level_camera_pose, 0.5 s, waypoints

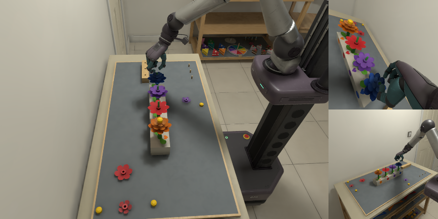R -23 635 868, 0 100 -1, -80 0 -60, 9, tips 17 30 106, 18 64 108, 6 43 74, -10 41 65, -21 39 59. Base. Camera 819, 1 72 70, 100 -2 0
R494659467500600499420500440009t500500500i500500500m500500500r500500500l500500500 B500500500

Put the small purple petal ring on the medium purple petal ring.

R512660465500600500414500449009r500500501
